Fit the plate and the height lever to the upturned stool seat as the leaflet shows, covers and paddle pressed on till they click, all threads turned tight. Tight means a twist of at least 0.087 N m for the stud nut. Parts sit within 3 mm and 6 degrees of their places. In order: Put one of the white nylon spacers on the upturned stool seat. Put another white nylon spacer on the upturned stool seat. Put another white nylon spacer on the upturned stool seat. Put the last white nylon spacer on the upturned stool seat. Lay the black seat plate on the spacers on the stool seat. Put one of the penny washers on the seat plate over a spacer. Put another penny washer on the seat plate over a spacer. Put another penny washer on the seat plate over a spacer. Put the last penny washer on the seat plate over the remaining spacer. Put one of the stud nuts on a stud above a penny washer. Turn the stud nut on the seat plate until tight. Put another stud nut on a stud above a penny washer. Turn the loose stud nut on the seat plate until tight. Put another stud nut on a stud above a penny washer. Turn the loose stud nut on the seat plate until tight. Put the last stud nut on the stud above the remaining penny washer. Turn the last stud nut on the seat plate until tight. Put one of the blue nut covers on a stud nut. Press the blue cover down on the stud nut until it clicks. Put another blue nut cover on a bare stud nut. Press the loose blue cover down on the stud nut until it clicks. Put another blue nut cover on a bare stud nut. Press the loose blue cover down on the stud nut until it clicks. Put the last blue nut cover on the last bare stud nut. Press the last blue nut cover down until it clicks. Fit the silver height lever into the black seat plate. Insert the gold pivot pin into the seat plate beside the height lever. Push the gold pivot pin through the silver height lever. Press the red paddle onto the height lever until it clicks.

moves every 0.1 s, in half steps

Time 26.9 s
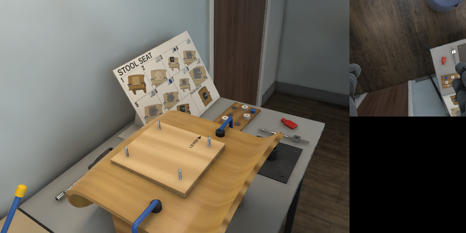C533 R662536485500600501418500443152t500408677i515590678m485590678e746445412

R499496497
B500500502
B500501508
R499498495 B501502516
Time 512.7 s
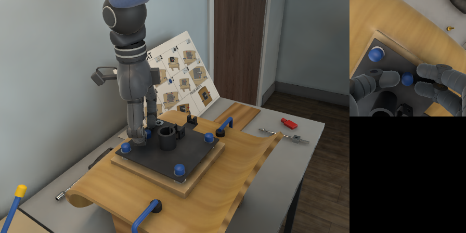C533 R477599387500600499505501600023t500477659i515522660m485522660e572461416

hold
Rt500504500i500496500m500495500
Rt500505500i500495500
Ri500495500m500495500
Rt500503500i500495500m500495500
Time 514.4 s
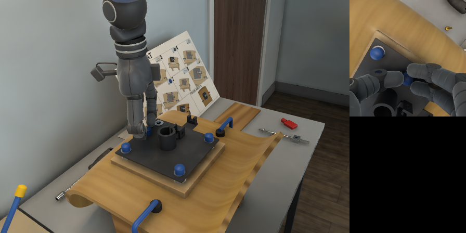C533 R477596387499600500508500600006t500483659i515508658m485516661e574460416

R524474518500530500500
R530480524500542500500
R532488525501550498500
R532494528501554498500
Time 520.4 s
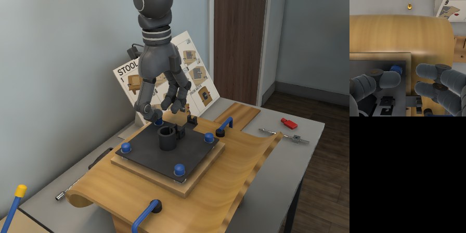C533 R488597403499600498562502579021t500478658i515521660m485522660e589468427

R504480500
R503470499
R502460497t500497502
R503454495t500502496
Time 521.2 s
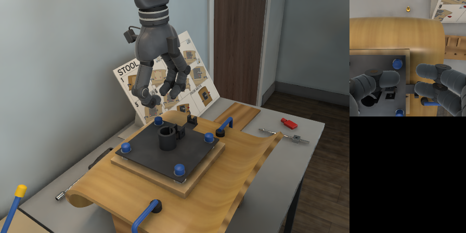C533 R488587403500600499562500579022t500477659i515521660m485522660e591462423

hold
R504496498
hold
hold
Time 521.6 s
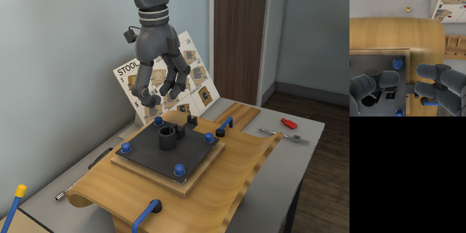C533 R488587403500600499562500579022t500477659i515521660m485522660e591462423

R514498508t500503500i500498500m500497500
R524500518t500501499m500499499
R538508531t500502500m500498500
R548518541501498498500t500501500m500499500
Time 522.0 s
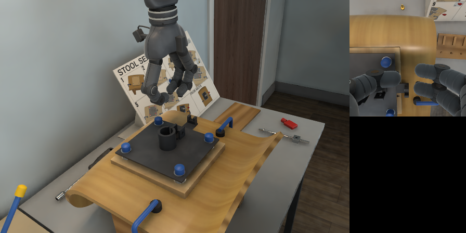C533 R494589408500600499562500579019t500478658i515519660m485520660e596462425

R558528552
R565532560502498497500i500498500m500499500
R572536564500498496500i500500501m500500501
R572536564500498496500i500500501m500499500
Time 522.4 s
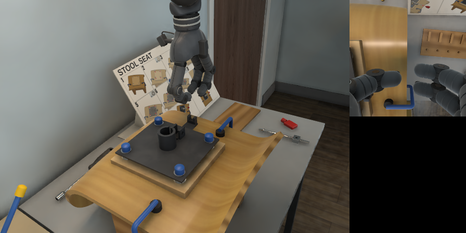C533 R507597421503600499560499580018t500479658i515519660m485520660e606464428

R574536561502498497500i500501500
R576538557502498497500
R578540554502498497500
R580542550502498497500
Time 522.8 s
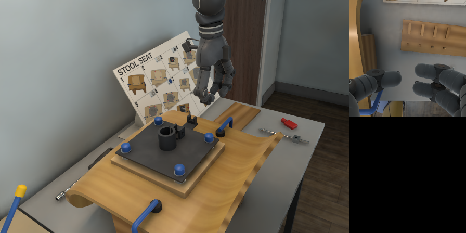C533 R523606434505600500559497581018t500479658i515519660m485519660e616465430

R584544543502498497500
R585546540502498497500
R586548535502498497500
R586548531500498496500
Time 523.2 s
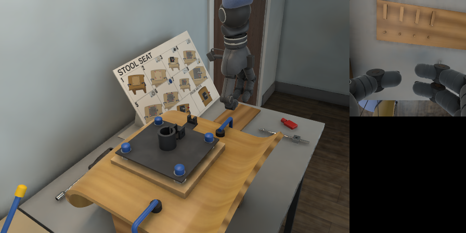C533 R539616442507600500558496582018t500479658i515519660m485519660e624466430

R587548525500496496500
R587550522502496497500
R589550519502498497500
R588552516502498497500
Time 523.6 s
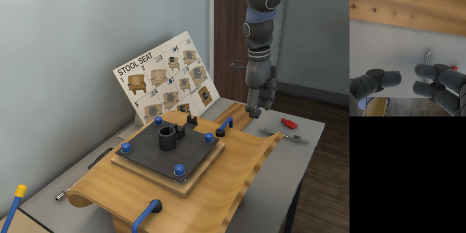C533 R560629448510600501555494583018t500479658i515519660m485519660e631467430

R588552516502498497500
R583550516502498497500
R574544512502498497500
R560540509502498497500
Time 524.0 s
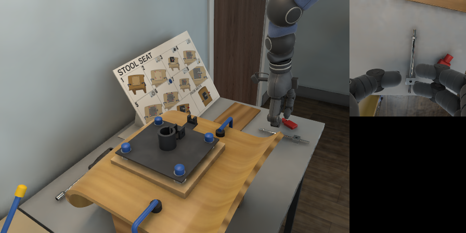C533 R577640451512599502554492584018t500479658i515519660m485519660e635468431

R540534507
R521530503
R509518501
Re495516513
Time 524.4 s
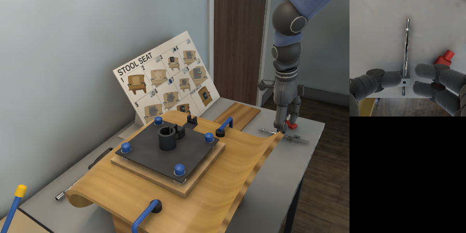C533 R582646452513599502554491584018t500479658i515519660m485519660e635471433

hold
R501496498
hold
hold
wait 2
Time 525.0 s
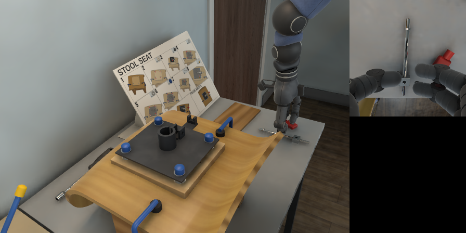C533 R582646452513599502554491584018t500479658i515519660m485519660e636471433

hold
R498498499
hold
R499498497
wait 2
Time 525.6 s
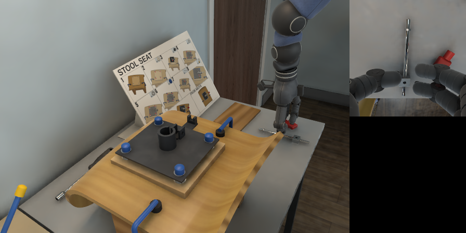C533 R581646452513599502554491584018t500479658i515519660m485519660e635471434

R503512495503500506500
R505528491509500512500
R506538494507500511500
R503538495505500507500
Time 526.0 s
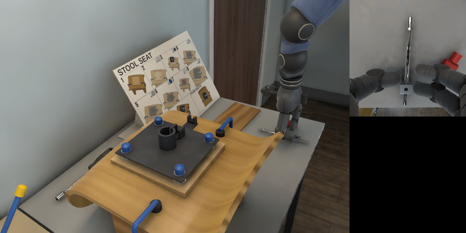C533 R582652451506600506554491584018t500479658i515519660m485519660e638474435

R501532498
R499522497
R501510498
hold
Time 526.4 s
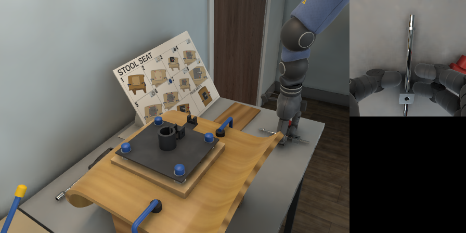C533 R582657451506600507554491583018t500479658i515519660m485519660e637478437

hold
hold
hold
Rt500505500i500495500m500495500
hold
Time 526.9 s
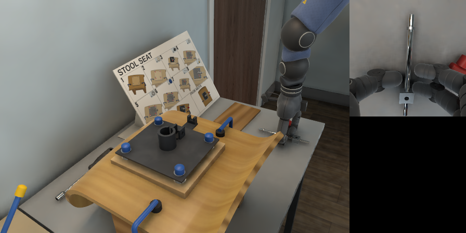C533 R582657451505600507554491583013t500482658i515517660m485517660e637478437

Ri500495500m500495500
Rt500503500i500495500m500495500
Rt500503500i500495500m500495500
Rt500504500i500495500m500495500
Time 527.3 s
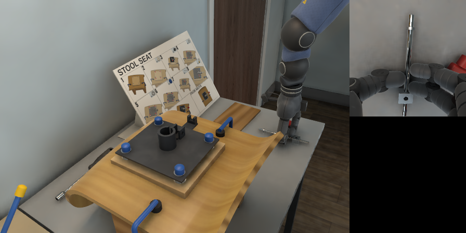C533 R582657451505600507554491583004t500485659i515512660m485512660e637478437

Rt500504500i500495500m500495500
Rt500501499i500499499m500499499
Rt500502498i500498498m500498498
hold
R499490497t500504498i500496499m500496499
R497476494i500497499m500497499e510496494
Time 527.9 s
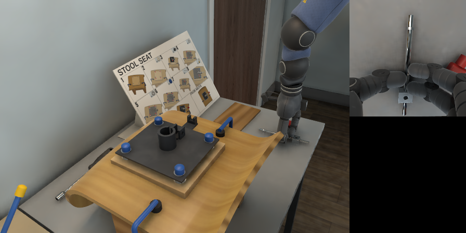C533 R582656451506600507554491583001t500486659i515510660m485509660e637477437

R492458491500502500500
R483442486501506498500i500497498m500497498
R470430476503516495500
R454420467503528490500t500505497i500496498m500496498
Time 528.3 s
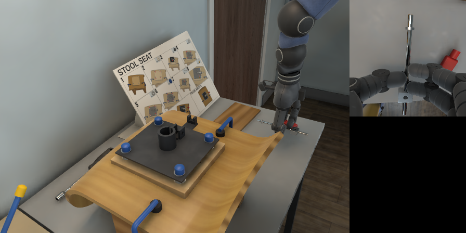C533 R579645448507599508559490580001t500486659i515509660m485509660e638471432

R444416461503536488500e453476489
R439412458502540485500t500506497m500495498e447480492
R437412457502540485500
R437412457502540485500t500507496i500495497m500494497
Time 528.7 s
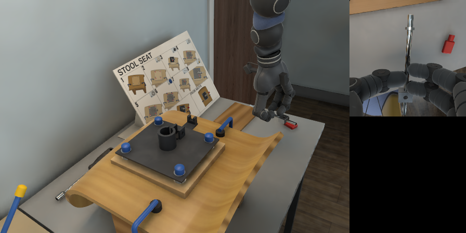C533 R565624439520598506579480558000t500487659i515510660m485509661e629464429

R439412458500542484500
R435412456497542485500t500508495i500493497m500493496
R434416455495542485500
R432422454495542485500t500509494m500492495
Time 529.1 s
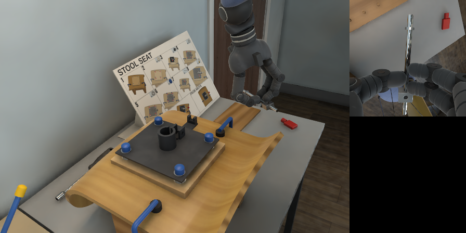C533 R551606429531595496591472532000t500487659i515509661m485509661e618460426

R428428452495542485500
R424434447492540486500
R421440445491542488500
R418450442491542488500
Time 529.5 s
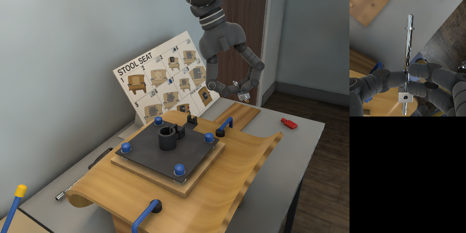C533 R535593418537591482593464505000t500487659i515509661m485509661e605460425

R415464440488542489500e421512496
R411476438488542489500e421516496
R410486437487542490500e430520501
R411496438486540492500e448544523
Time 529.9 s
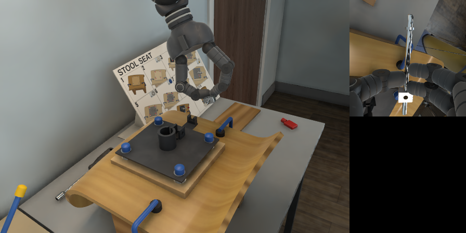C533 R515588404536586464587455480000t500487659i515509661m485509660e590462424

R420500443487538495500e466568543
R430502448489534496500e481580554
R447504456492526498500e488574549
R471512462493516500500e493562540
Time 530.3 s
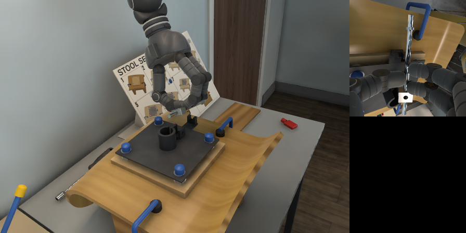C533 R501589394530582451580450465000t500487659i515509661m485509660e585476432

R488514472495508501500
R498506487
hold
hold
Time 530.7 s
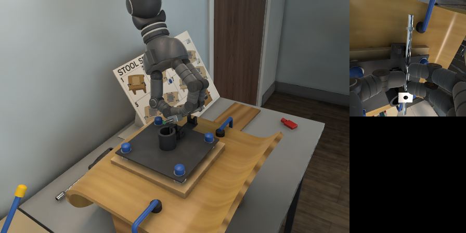C533 R500591391528581449579450465000t500487659i515509661m485509660e585481436

R503498499
hold
hold
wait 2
R505496499
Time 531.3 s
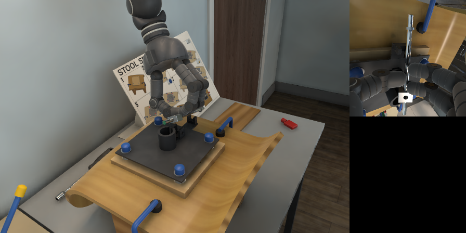C533 R500591391528581449579450465000t500487659i515509661m485509660e585481436

hold
hold
hold
R502506497498498496500
R502516497494496494500
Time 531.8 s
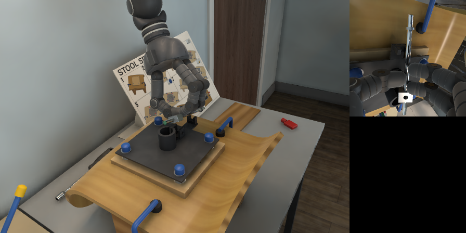C533 R501592391529581449579449465000t500487659i515509661m485509660e584481436

R500520496494496494500
R502514497
R504506498500498500500
hold
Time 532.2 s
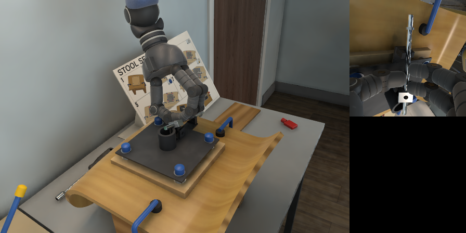C533 R500595391532579448579447468000t500487659i515509661m485509661e581482436

hold
Rt500507496i500494497m500494497
Rt500502499i500498499m500498499
Rt500499500i500501500m500501500
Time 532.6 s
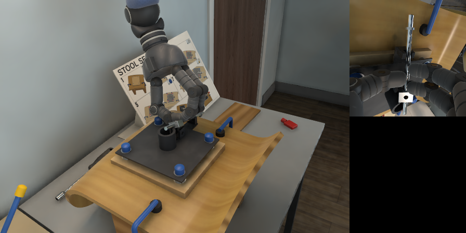C533 R500595391531580448579448468000t500487659i515510661m485510661e582482436

Rt500497500i500502500m500502500
Rt500495500i500504500m500504500
Rt500494500i500505500m500505500
Rt500492500i500505499m500505499
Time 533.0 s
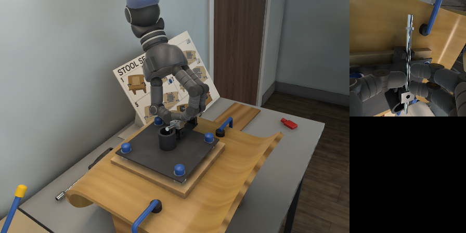C533 R500595391531580448579448468004t500487658i515513661m485513661e582482436

Rt500491501
hold
Rt500491503
Rt500491503
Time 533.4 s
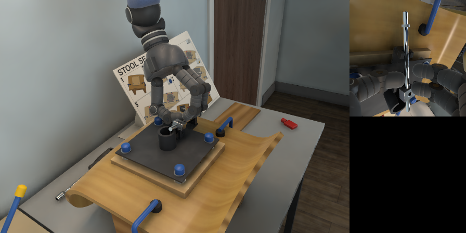C533 R501595391531580448579448468009t500485656i515516660m485516660e582483436

Rt500490503
R498502499t500490503
R496498502t500489504
R494494506
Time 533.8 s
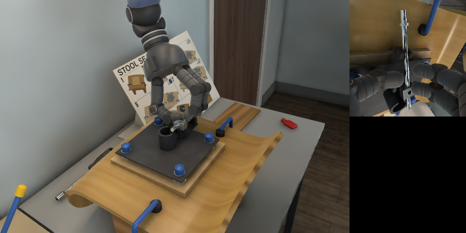C533 R501594391531580448579448467012t500482657i515516660m485516660e582482436

R496488511501500503500t500490504
R498484515505502507500
R509486517511504513500t500495502e545484503
R517492514514506520500t500498501e567478504
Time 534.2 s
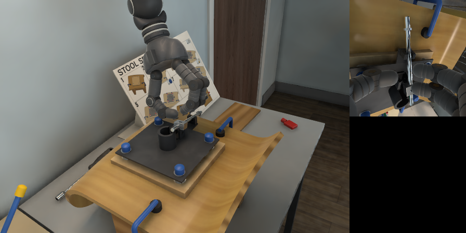C533 R500593394525583451581454464021t500473661i515516660m485517660e588480436

R521496512515508522500t500506498e581476503
R522498510516510525500t500508498e581488507
R521500512517510526500t500507498
R520502514517510526500t500504499
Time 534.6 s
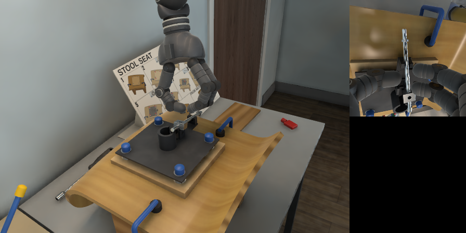C533 R503593398507591460585474454014t500480659i515516660m485517660e607477437

R524504514519510527500
R526504515523512532500
R529502514524512535500
R529504514523512536500
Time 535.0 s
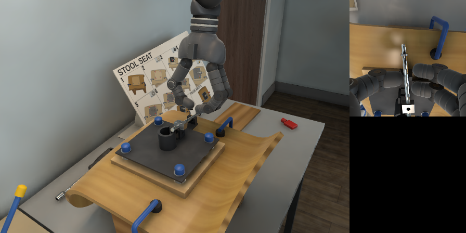C533 R507594401486595473584497446012t500482659i515516660m485517660e628477438

R526508515524512535500
R523512513522512531500
R513506505514508520500
R504500500
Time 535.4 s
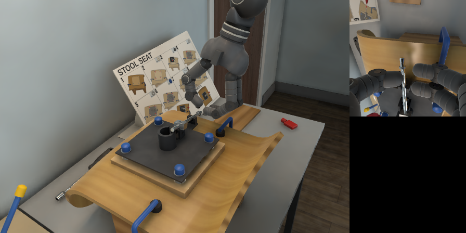C533 R511597405461592491576527440012t500482659i515517660m485517660e645479436

hold
hold
hold
hold
hold
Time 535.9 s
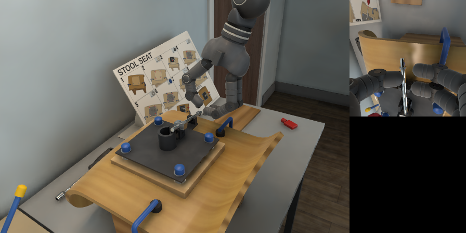C533 R511597405461592492576527440012t500482659i515517660m485517660e645479436

hold
R499498497
R498500496
hold
hold
